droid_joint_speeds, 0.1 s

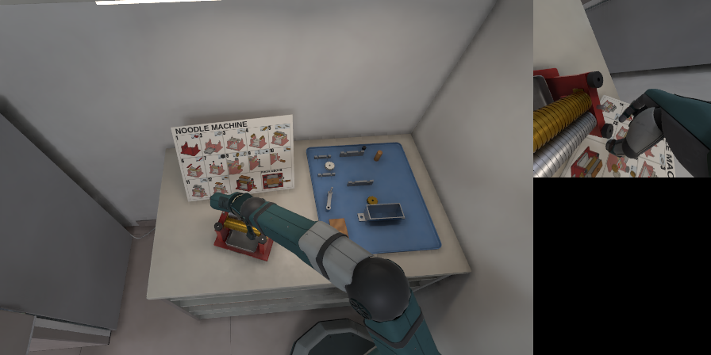R joints -8 34 92 3 -52, 745 77 157, 45 -42 -79, 69 73 1, 24, tips 15 20 124, 15 74 126, 6 43 74. Torso joints 567. Base. Camera 306 237 1012, 43 -31 -85, -58 -81 0

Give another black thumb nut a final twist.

[0.02, 0.13, -0.02, -0.12, -0.01, 0.75, 0.000, 0.000, 0.000, 0.000, 0.000, 0.000, 0.000, 0.000, 0.000, 0.000, 0.000, 0.000, 0.00]
